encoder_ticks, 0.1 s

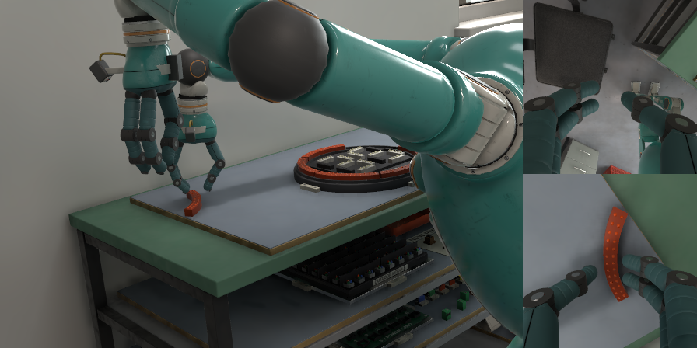R joints 116 46 -71 70 91 -90 27, 631 -100 61, 6 4 -100, 92 40 7, 27, tips 0 -23 146, 12 22 147, -12 22 147. L joints 150 95 -95 105 -66 106 -49, 450 345 239, 1 5 -100, 0 -100 -5, 24, tips 0 21 145, 12 -20 146, -12 -20 146. Torso joints 354. Base. Camera -9 1137 463, 36 -89 -27, -93 -35 -9
3362,2571,1236,2850,3083,1022,2353,27,0,-23,146,12,22,147,-12,22,147,3753,3130,971,3239,1292,3250,1491,24,0,21,145,12,-20,146,-12,-20,146,354,0,0,2048

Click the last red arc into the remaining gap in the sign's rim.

3346,2565,1233,2845,3072,1037,2338,27,0,-23,146,12,22,147,-12,22,147,3753,3130,971,3239,1292,3250,1491,23,0,21,145,12,-20,146,-12,-20,146,354,0,0,2048
